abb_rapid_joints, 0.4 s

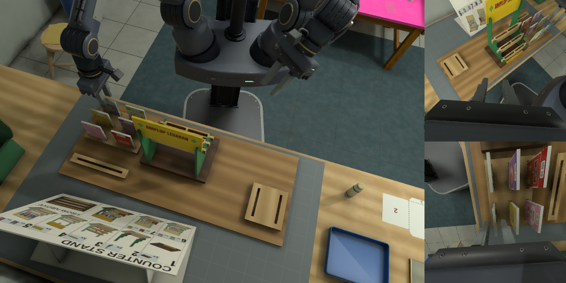R joints 28 12 -1 106 -21 53 87, 362 -423 116, 0 0 -100, 97 -26 0, 24. L joints 13 3 34 111 1 46 -40, 410 71 274, 30 -47 -83, -84 -54 0, 31. Torso joints 474. Base. Camera 914 -93 874, -48 2 -88, -4 100 5
T_ROB_R: MoveAbsJ [28.4,11.8,-1.3,106.4,-21.1,53.3,87.0], vmax, fine, tool0;
T_ROB_R: g_MoveTo 24.2;
T_ROB_L: MoveAbsJ [12.7,3.0,34.2,111.5,0.7,46.2,-40.0], vmax, fine, tool0;
T_ROB_L: g_MoveTo 31.2;
Set_torso [474.4];
Set_base [0.0,0.0,0.0];

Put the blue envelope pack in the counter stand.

T_ROB_R: MoveAbsJ [28.8,13.5,-1.7,107.4,-21.6,50.7,87.3], vmax, fine, tool0;
T_ROB_R: g_MoveTo 0.2;
T_ROB_L: MoveAbsJ [12.7,2.9,34.2,111.5,0.8,46.2,-40.0], vmax, fine, tool0;
Set_base [-0.1,-0.1,0.0];
